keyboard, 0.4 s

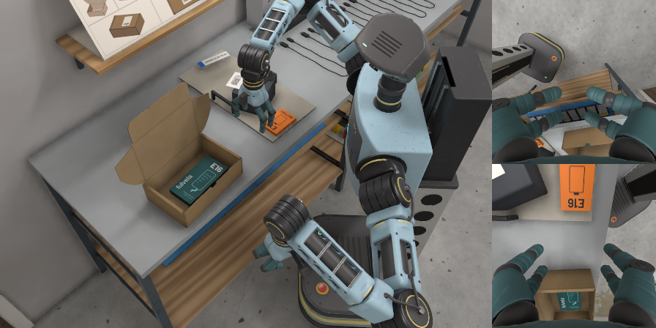R -12 1000 982, -2 100 -1, 74 1 -68, 85, tips 19 -51 131, 19 50 131, -19 50 131, -19 -50 131. L 56 972 505, 2 99 15, -90 9 -43, 28, tips 19 22 109, 19 -22 109, -19 -22 109, -19 22 109. Base. Camera 1122, -3 78 63, 100 3 0

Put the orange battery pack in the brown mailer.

R> d61 f19 w52 e1 z2 L> x1
